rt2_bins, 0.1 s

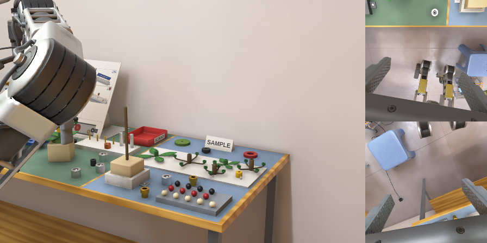R 308 -144 268, 0 0 -100, 0 100 0, 110. L 481 192 324, 0 0 -100, 0 -100 0, 110. Base. Camera -148 -887 527, 72 64 -28, 67 -75 0

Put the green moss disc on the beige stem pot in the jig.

0 128 128 128 128 128 128 0 128 128 128 128 128 128 0 144 128 132
